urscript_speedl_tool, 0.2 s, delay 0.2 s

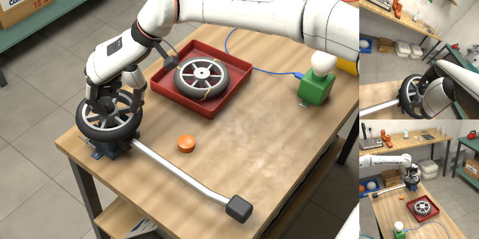R -149 736 665, 1 100 0, -99 1 -12, 30, tips 21 32 177, 21 106 178, 9 62 105, -14 57 94, -30 56 84. Camera 878, -1 76 65, 100 1 0

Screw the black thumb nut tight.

speedl(in_tool([-0.019, 0.015, 0.000, 0.03, 0.00, -0.04]), a=5)
rq_move(203)
set_thumb([0.000, 0.000, 0.000])
set_index([0.005, -0.014, 0.000])
set_middle([0.000, 0.000, 0.000])
set_ring([0.000, 0.000, 0.000])
set_little([0.000, 0.000, 0.000])
